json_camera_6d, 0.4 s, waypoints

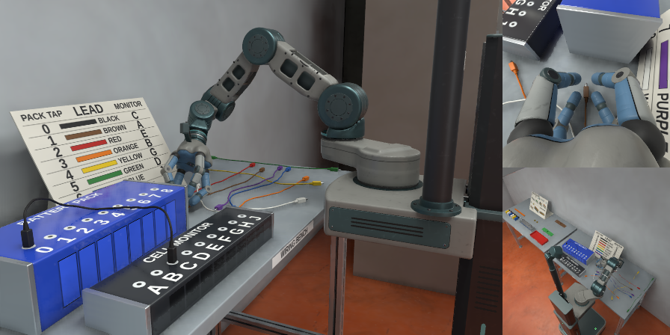R -166 67 1094, -9 80 -60, -62 42 66, 33, tips 0 -26 158, 26 0 158, 0 27 157, -27 0 157. Base. Camera 360, -1 -97 -23
{"arm": {"position": [-0.166, 0.067, 1.094], "rotation": [-0.780, -0.431, -0.454, -0.619, 0.422, 0.662], "gripper": 0.033, "thumb": [0.000, -0.026, 0.158], "index": [0.026, 0.000, 0.158], "middle": [0.000, 0.027, 0.157], "ring": [-0.027, 0.000, 0.157]}, "base": [0.000, 0.000, 0.000]}

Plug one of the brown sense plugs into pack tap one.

{"arm": {"position": [-0.163, 0.085, 1.096], "rotation": [-0.785, -0.434, -0.442, -0.610, 0.421, 0.671], "gripper": 0.031, "thumb": [0.000, -0.024, 0.157], "index": [0.025, 0.000, 0.158], "middle": [0.000, 0.025, 0.157], "ring": [-0.025, 0.000, 0.157]}, "base": [0.000, 0.000, 0.000]}
